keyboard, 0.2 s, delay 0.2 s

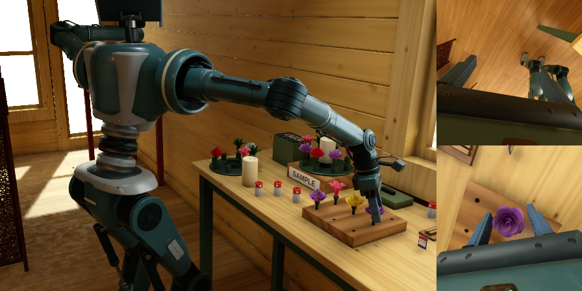R 446 524 1072, 28 95 -13, -41 0 -91, 60. L -350 299 1867, 0 100 0, 75 0 -67, 110. Base. Camera 595, 0 30 95, 100 -1 0

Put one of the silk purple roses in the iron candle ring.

R> x5
